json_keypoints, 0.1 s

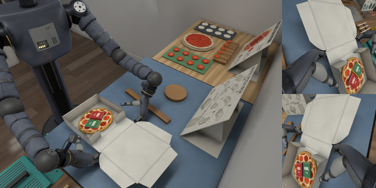R 624 -129 62, -62 58 -52, 77 33 -55, 96, tips 15 -9 124, 21 109 123, 4 103 126, -13 103 122, -27 98 105. L 610 100 61, -55 -66 -52, -80 23 55, 96, tips 15 9 124, 21 -101 125, 4 -103 125, -13 -103 122, -27 -99 105. Base. Camera 1062 -278 821, -48 50 -72, 70 71 3
{"right": {"points": [698.9, -199.3, 124.9, 579.6, -148.4, 93.9, 668.9, -110.1, 30.4], "thumb": [14.8, -9.5, 123.6], "index": [21.2, 109.2, 122.9], "middle": [4.0, 103.2, 125.6], "ring": [-12.9, 103.0, 121.5], "little": [-27.0, 98.5, 105.3]}, "left": {"points": [675.7, 178.6, 124.0, 563.6, 113.5, 93.2, 656.8, 86.3, 29.7], "thumb": [15.4, 9.2, 123.8], "index": [20.5, -101.4, 125.4], "middle": [3.8, -102.6, 124.9], "ring": [-12.5, -103.5, 122.0], "little": [-27.4, -99.2, 105.0]}, "base": [0.0, 0.0, 0.000]}

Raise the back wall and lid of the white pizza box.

{"right": {"points": [697.0, -200.8, 127.0, 578.3, -148.0, 97.5, 666.9, -111.7, 32.6], "thumb": [14.8, -9.8, 123.6], "index": [21.2, 109.2, 121.9], "middle": [4.0, 103.7, 125.6], "ring": [-12.8, 102.8, 122.0], "little": [-27.7, 102.0, 103.0]}, "left": {"points": [673.1, 179.5, 126.5, 561.9, 112.6, 96.6, 654.5, 87.4, 32.1], "thumb": [15.7, 9.4, 124.2], "index": [21.6, -105.0, 124.7], "middle": [3.8, -103.7, 124.7], "ring": [-12.5, -104.2, 121.9], "little": [-27.6, -102.1, 103.5]}}
